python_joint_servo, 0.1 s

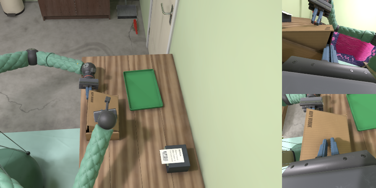R joints 65 62 -49 112 -72 72 -30, 732 -261 135, 18 68 -71, 97 -25 0, 12. L joints 57 29 -57 100 -40 55 -58, 700 -108 92, -36 -93 0, -92 35 16, 2. Torso joints 489. Base. Camera 469 -1050 1382, 32 52 -80, 89 -45 6
right.servo_j([1.135, 1.080, -0.853, 1.955, -1.262, 1.256, -0.516])
right.gripper.move(0.012)
left.servo_j([0.996, 0.507, -0.993, 1.754, -0.706, 0.957, -1.019])
left.gripper.move(0.002)
torso.move(0.489)
base.move(0.000, 0.000, 0.000)

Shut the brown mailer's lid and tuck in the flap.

right.servo_j([1.135, 1.080, -0.853, 1.955, -1.261, 1.257, -0.516])
left.servo_j([0.995, 0.507, -0.994, 1.755, -0.709, 0.951, -1.019])
left.gripper.move(0.003)
